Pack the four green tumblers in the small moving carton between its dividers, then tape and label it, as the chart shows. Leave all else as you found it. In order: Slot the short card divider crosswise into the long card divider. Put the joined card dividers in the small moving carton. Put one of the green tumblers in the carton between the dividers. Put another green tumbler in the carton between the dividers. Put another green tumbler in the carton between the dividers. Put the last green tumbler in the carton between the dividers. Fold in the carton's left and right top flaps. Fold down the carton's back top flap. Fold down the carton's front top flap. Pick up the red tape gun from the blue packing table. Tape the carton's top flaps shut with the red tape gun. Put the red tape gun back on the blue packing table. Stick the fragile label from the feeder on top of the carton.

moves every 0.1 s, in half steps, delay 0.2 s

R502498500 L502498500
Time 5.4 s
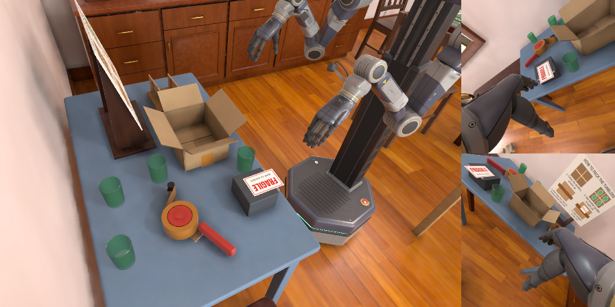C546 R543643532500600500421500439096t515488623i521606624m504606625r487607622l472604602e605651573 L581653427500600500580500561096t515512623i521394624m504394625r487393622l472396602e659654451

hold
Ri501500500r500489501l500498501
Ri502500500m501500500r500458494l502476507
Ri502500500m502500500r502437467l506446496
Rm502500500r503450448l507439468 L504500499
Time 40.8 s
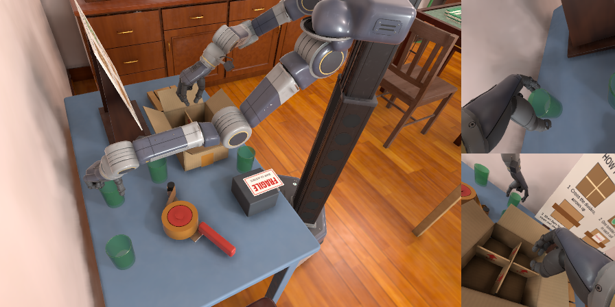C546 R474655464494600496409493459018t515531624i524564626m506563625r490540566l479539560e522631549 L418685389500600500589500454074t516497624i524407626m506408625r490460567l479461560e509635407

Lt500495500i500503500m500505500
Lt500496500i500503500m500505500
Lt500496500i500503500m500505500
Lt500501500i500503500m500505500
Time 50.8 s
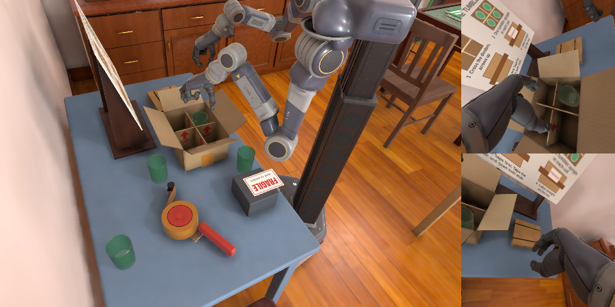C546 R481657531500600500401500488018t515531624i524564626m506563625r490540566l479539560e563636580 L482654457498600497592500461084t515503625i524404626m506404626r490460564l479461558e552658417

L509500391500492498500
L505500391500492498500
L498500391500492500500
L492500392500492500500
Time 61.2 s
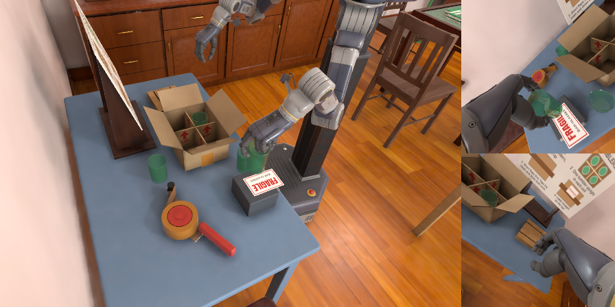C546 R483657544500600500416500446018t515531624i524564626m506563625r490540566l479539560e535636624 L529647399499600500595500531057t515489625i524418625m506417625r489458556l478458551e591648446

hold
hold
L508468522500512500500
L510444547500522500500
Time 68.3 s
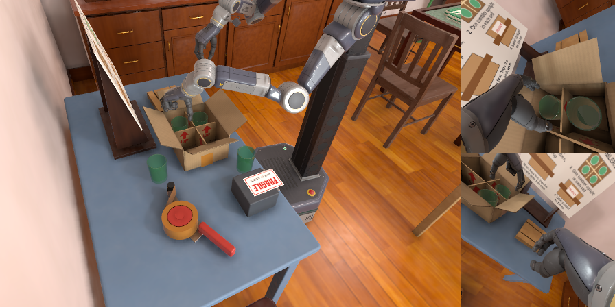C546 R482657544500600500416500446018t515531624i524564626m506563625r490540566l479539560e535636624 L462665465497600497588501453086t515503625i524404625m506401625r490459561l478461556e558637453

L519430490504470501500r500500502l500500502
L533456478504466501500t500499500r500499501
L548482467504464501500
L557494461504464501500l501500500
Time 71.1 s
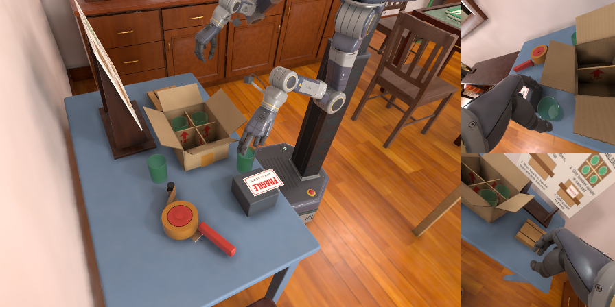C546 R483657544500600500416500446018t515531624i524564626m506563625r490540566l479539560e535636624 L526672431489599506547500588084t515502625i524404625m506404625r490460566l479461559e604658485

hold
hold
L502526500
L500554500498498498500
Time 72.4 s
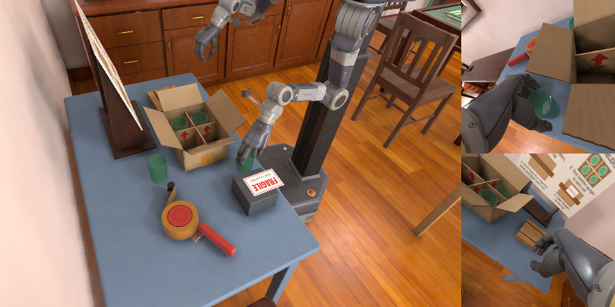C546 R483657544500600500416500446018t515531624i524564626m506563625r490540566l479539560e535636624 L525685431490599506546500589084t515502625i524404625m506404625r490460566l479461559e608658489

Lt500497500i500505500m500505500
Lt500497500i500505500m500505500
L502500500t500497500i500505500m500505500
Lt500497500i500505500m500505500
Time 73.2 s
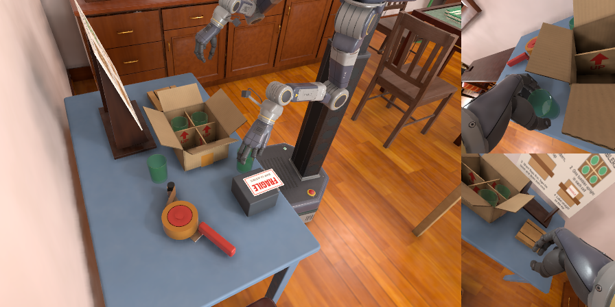C546 R482657544500600500416500446018t515531624i524564626m506563625r490540566l479539560e535636624 L525685431490599506546500589063t515494625i524416625m506416625r490460566l479461559e608658489

Lt500498500i500501500m500501500
Lt500492500i500503500m500502500r500500499l500500499
Lt500486500i500505500m500505499r500500497l500500497
Lt501485499i499506499m500506498
Lt501485499i499508499m500508498r500500497
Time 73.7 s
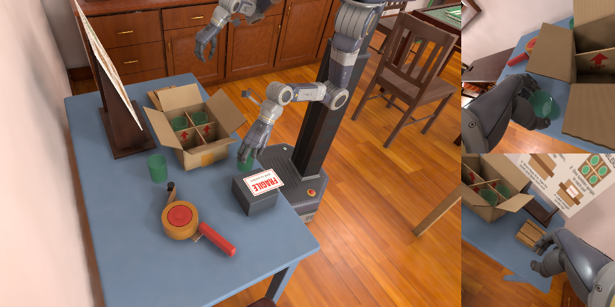C546 R483657544500600500416500446018t515531624i524564626m506563625r490540566l479539560e535636624 L525685431490599506546500589058t515493625i524420626m506419626r490460565l479461559e608658489

Lr500500497l501499498
Ll501499498
Lr500500497l501499498
L508480493l500500498
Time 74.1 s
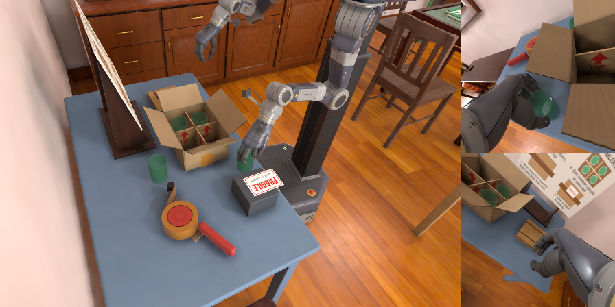C546 R482657544500600500416500446018t515531624i524564626m506563625r490540566l479539560e535636624 L525685431490599506546500589057t515491625i524420625m506420625r490460561l479460556e608658489

L514450482r500499497l500500498
L517424477
L519412477500502500500r500499498l500499498
L516404483500506500500
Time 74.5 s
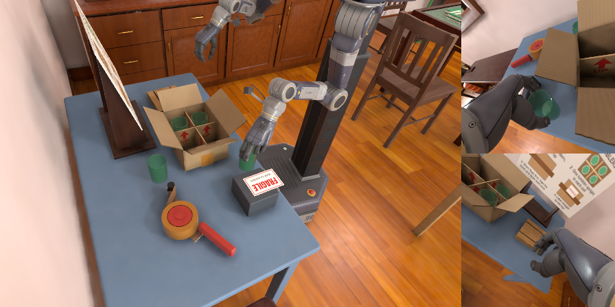C546 R482657544500600500416500446018t515531624i524564626m506563625r490540566l479539560e535636624 L527678429490599506546500589057t515491625i524420625m506420625r490459558l479459553e607658488

L508398489500512500500
L503396496500516500500r500499499
L500396502500520500500e446484415
L496412511500526500500
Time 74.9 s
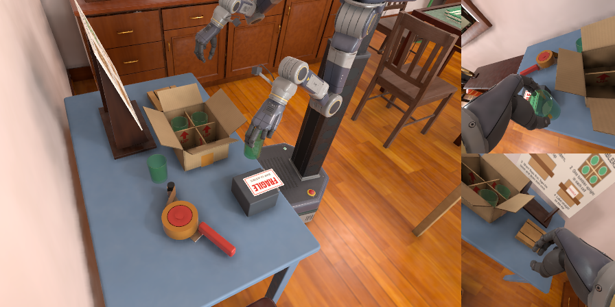C546 R483657544500600500416500446018t515531624i524564626m506563625r490540566l479539560e535636624 L529657426490599506552500585057t515491625i524420625m506420625r490459557l478459551e599658478

L491440523500532498500
L488466530502536500500
L485480532502538500500
L485490534500538500500
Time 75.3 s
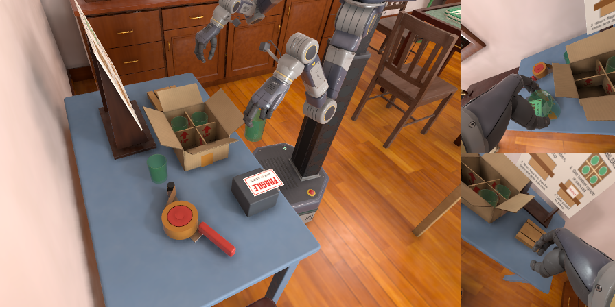C546 R482657544500600500416500446018t515531624i524564626m506563625r490540566l479539560e535636624 L528641429492599508569500572057t515491625i524420625m506420625r490458556l478458551e589655463

L482496535500536500500
L480498535500536500500
L477498532500538500500
L473500529502538500500
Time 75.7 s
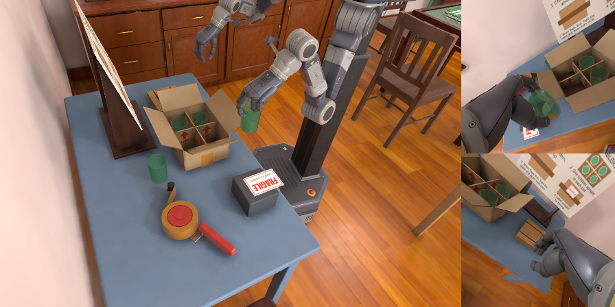C546 R483657544500600500416500446018t515531624i524564626m506563625r490540566l479539560e535636624 L524639436495599510587499550057t515491625i524420625m506420625r490458556l478458551e587653460

L468500526502536500500
L460498524500536502500
L455498521500536502500
L449498518500536500500
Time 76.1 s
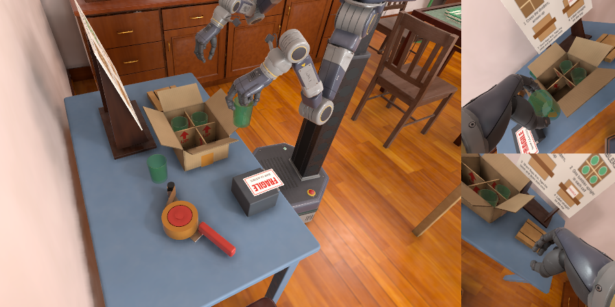C546 R483657544500600500416500446018t515531624i524564626m506563625r490540566l479539560e535636624 L517639443498599512597499523057t515491625i524420625m506420625r490458556l478458551e584652458

L446498515500538500500
L444498515500538502500
L444498515502536502500
L448506514502536500500
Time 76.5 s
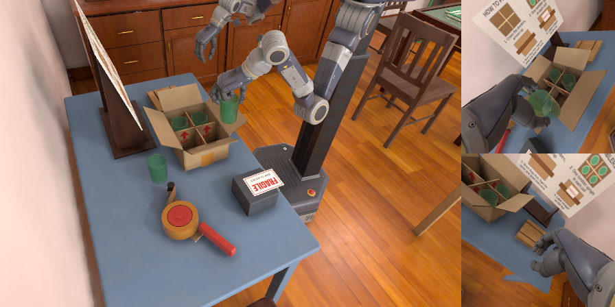C546 R482657544500600500416500446018t515531624i524564626m506563625r490540566l479539560e535636624 L505639446502599511600499494057t515491625i524420625m506420625r490458556l478458551e577648453

L457520511500536500500
L470542508500534502500
L487566505500532502500
L499562504500524502500
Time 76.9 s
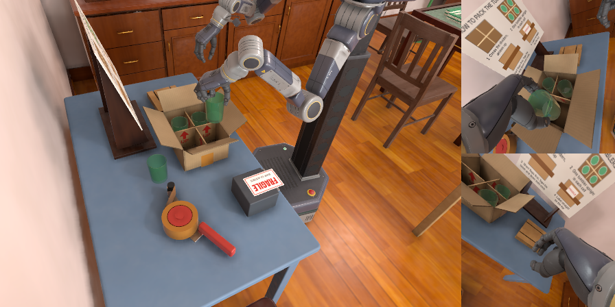C546 R482657544500600500416500446018t515531624i524564626m506563625r490540566l479539560e535636624 L494643449505599511594499467057t515491625i524420625m506420625r490458556l478458551e570642449

L502528500
L502504498500502500500
hold
hold
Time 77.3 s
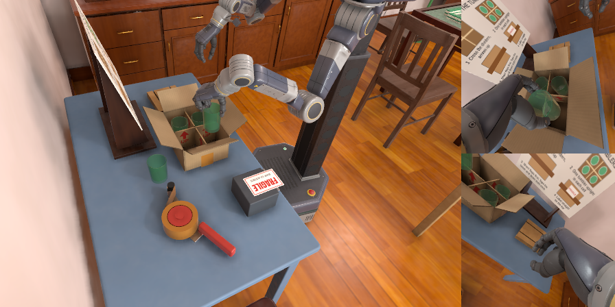C546 R483657544500600500416500446018t515531624i524564626m506563625r490540566l479539560e535636624 L492653449506599510589499454057t515491625i524420625m506420625r490458556l478458551e572644450

L505524503501500506500
L507552504502500511500
L506572501500500508500
L502580500e531520519
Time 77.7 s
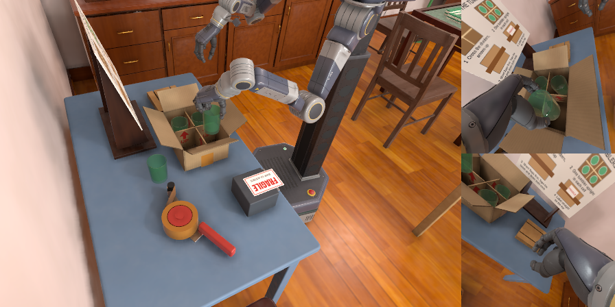C546 R482657544500600500416500446018t515531624i524564626m506563625r490540566l479539560e535636624 L493657450504599511588502453057t515491625i524420625m506420625r490458556l478458551e573645451

L502582500
L502578500
L502562500
L502540502
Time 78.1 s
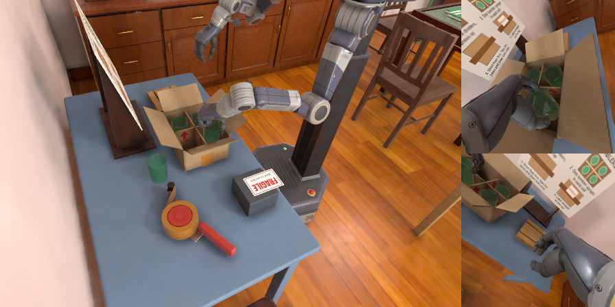C546 R482657544500600500416500446018t515531624i524564626m506563625r490540566l479539560e535636624 L493677450501599511588504453057t515491625i524420625m506420625r490458556l478458551e581651457

L504518503
L502502500
hold
hold
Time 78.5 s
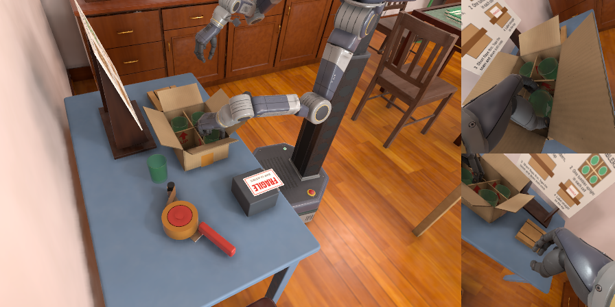C546 R482657544500600500416500446018t515531624i524564626m506563625r490540566l479539560e535636624 L493683450501599511588504453057t515491625i524420625m506420625r490458556l478458551e582652459

L502498500t501489499i499506499m500505499r500499500
Lt500496500i500502500m500502500
Lt500501500i500499500m500499500r500501500
Lt500502500i500498500m500498500r500501500
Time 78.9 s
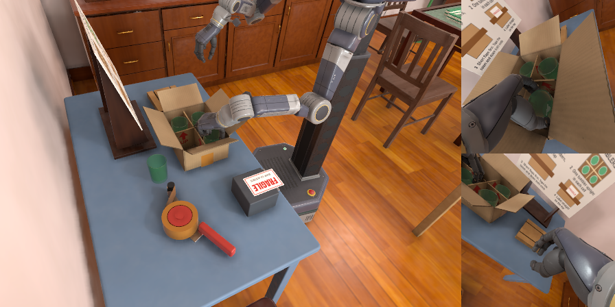C546 R482657544500600500416500446018t515531624i524564626m506563625r490540566l479539560e535636624 L493683450501599511588504453057t515492625i524420625m506420625r490458556l478458551e582652459

Lt500503500i500497500m500497500
Lt500502500
Lt500501500m500498500
Lt500498500
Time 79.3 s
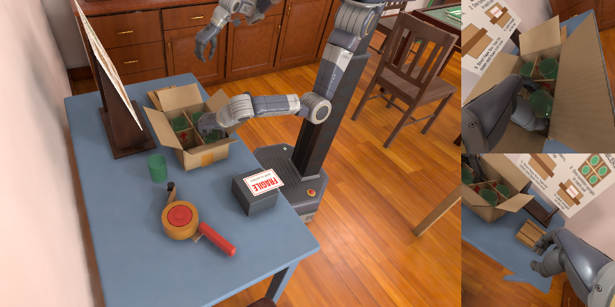C546 R483657544500600500416500446018t515531624i524564626m506563625r490540566l479539560e535636624 L493683450501599511588504453063t515495625i524417625m506417625r490458556l478458551e582652459

hold
hold
L502452500t500507500i500489500m500488500r500500503l500501501
L502406500t500509500i500488500m500484499r500501504l501502505
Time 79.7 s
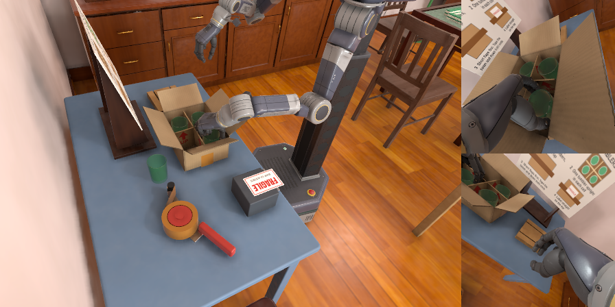C546 R482657544500600500416500446018t515531624i524564626m506563625r490540566l479539560e535636624 L493683450501599511588504453063t515494625i524416625m506416625r490458556l478458551e582652459

L502390500m500490500
L502392500m500498500r500501506l500501503
L498394500500506498500l500500502
L490402498500514498500r499500504l500500502
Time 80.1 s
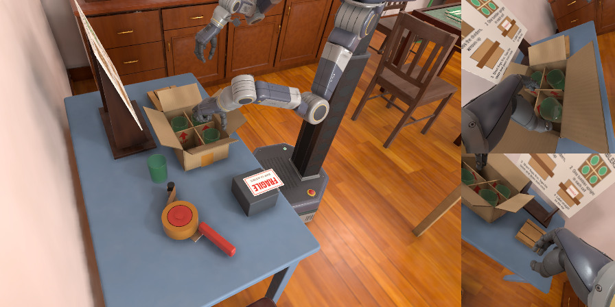C546 R483657544500600500416500446018t515531624i524564626m506563625r490540566l479539560e535636624 L493664450501599510588504453084t515502625i524404625m506402625r491459560l479461556e579649455

L475432495501526496500
L460462494501534496500r500500501l500500502
L453480492499536496500r500500501
L455488492499534496500
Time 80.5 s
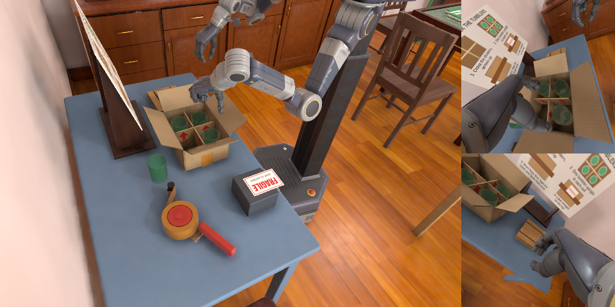C546 R483657544500600500416500446018t515531624i524564626m506563625r490540566l479539560e535636624 L489646449504599510581502441084t515502625i524404625m506403625r490460565l478461558e568640447

L474492497498520498500
Ll501500501
L504500501
hold
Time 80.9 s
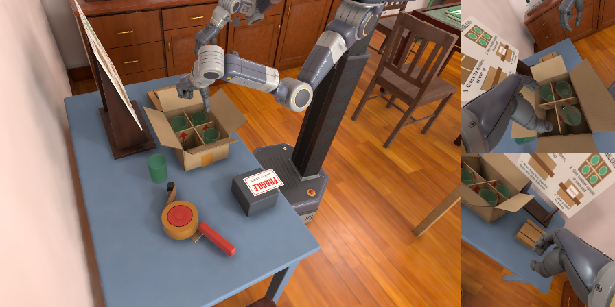C546 R482657544500600500416500446018t515531624i524564626m506563625r490540566l479539560e535636624 L481644448509599508568500426084t515502625i524404625m506403625r490460566l478461559e557628442

hold
hold
L500500500
L500502500
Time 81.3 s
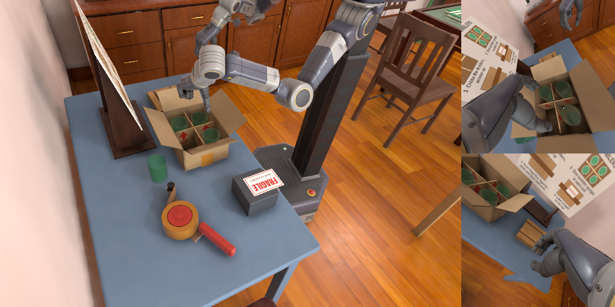C546 R483657544500600500416500446018t515531624i524564626m506563625r490540566l479539560e535636624 L481644448509599508568500427084t515502625i524404625m506403625r490460566l479461560e557628442

L502500500500502500500
hold
hold
hold
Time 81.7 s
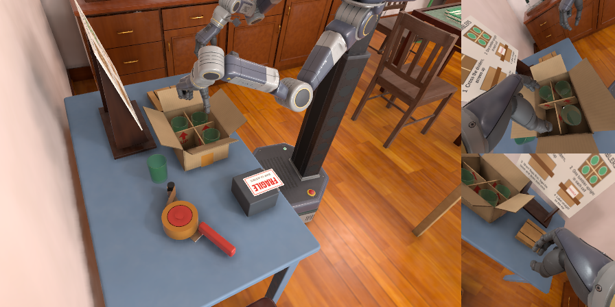C546 R483657544500600500416500446018t515531624i524564626m506563625r490540566l479539560e535636624 L481644447509599508567500426084t515502625i524404625m506403625r490460566l479461560e557628442

B503502500
B511506500
B523512499
B533518499
B541523499
